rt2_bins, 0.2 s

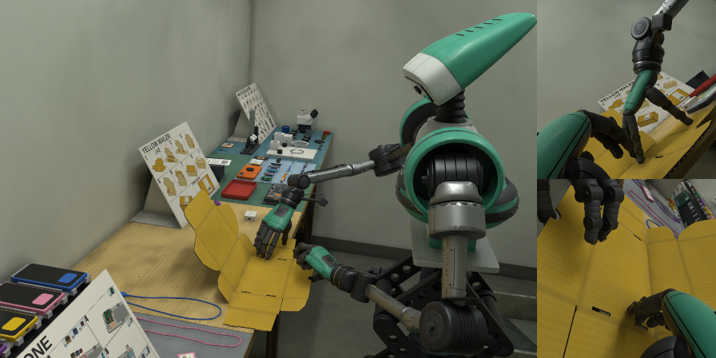R 445 -135 815, 12 0 -99, 29 96 3, 96, tips 15 -12 123, 21 106 124, 4 105 126, -13 107 122, -28 105 102. L 341 -24 831, 63 -44 -64, -52 37 -77, 58, tips 15 -9 125, 24 -82 126, 6 -82 125, -10 -40 66, -22 -39 60. Base. Camera 204 1251 1540, 18 -92 -33, -97 -22 6

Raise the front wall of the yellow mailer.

0 128 128 128 128 128 128 0 128 128 128 128 128 128 128 128 128 128 128 128 128 128 128 135 128 145 129 130 138 135 128 128 128 128 128 128 128 128 128 128 128 128 128 128 128 128 128 128
